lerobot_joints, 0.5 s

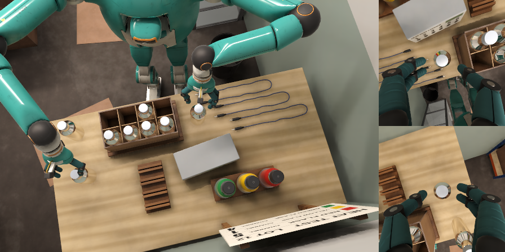R joints 107 64 -93 82 -91 62 -44, 648 -267 216, 41 -2 -91, -5 -100 0, 58, tips 0 -38 146, 12 37 147, -12 37 146. L joints 106 78 -81 133 -92 77 -18, 403 186 223, 27 -2 -96, -14 -99 -1, 62, tips 0 40 145, 12 -39 147, -12 -39 146. Torso joints 463. Base. Camera 713 145 1238, -21 0 -98, 1 100 0
{"right_j1.pos": 106.9, "right_j2.pos": 64.2, "right_j3.pos": -92.8, "right_j4.pos": 81.9, "right_j5.pos": -91.3, "right_j6.pos": 62.5, "right_j7.pos": -44.0, "right_grip.pos": 46, "right_thumb_x.pos": 0.0, "right_thumb_y.pos": -38.3, "right_thumb_z.pos": 145.5, "right_index_x.pos": 11.5, "right_index_y.pos": 37.0, "right_index_z.pos": 146.5, "right_middle_x.pos": -11.5, "right_middle_y.pos": 36.8, "right_middle_z.pos": 146.3, "left_j1.pos": 105.9, "left_j2.pos": 77.9, "left_j3.pos": -80.6, "left_j4.pos": 133.4, "left_j5.pos": -92.3, "left_j6.pos": 76.9, "left_j7.pos": -17.6, "left_grip.pos": 49, "left_thumb_x.pos": 0.0, "left_thumb_y.pos": 40.0, "left_thumb_z.pos": 145.4, "left_index_x.pos": 11.5, "left_index_y.pos": -39.0, "left_index_z.pos": 146.7, "left_middle_x.pos": -11.5, "left_middle_y.pos": -38.7, "left_middle_z.pos": 146.5, "t1.pos": 463.2, "forward.pos": 0.0, "left.pos": 0.0, "turn_left.pos": 0.0}

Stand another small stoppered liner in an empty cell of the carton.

{"right_j1.pos": 102.0, "right_j2.pos": 62.5, "right_j3.pos": -93.8, "right_j4.pos": 82.3, "right_j5.pos": -95.2, "right_j6.pos": 57.4, "right_j7.pos": -41.9, "right_grip.pos": 32, "right_thumb_x.pos": 0.0, "right_thumb_y.pos": -29.0, "right_thumb_z.pos": 145.6, "right_index_x.pos": 11.5, "right_index_y.pos": 27.8, "right_index_z.pos": 146.6, "right_middle_x.pos": -11.5, "right_middle_y.pos": 27.6, "right_middle_z.pos": 146.4, "left_j1.pos": 105.9, "left_j2.pos": 77.9, "left_j3.pos": -80.6, "left_j4.pos": 133.5, "left_j5.pos": -92.3, "left_j6.pos": 76.9, "left_j7.pos": -17.6, "left_grip.pos": 49, "left_thumb_x.pos": 0.0, "left_thumb_y.pos": 40.6, "left_thumb_z.pos": 145.0, "left_index_x.pos": 11.5, "left_index_y.pos": -39.4, "left_index_z.pos": 146.8, "left_middle_x.pos": -11.5, "left_middle_y.pos": -39.1, "left_middle_z.pos": 146.5, "t1.pos": 463.1, "forward.pos": 0.3, "left.pos": 0.1, "turn_left.pos": 0.0}
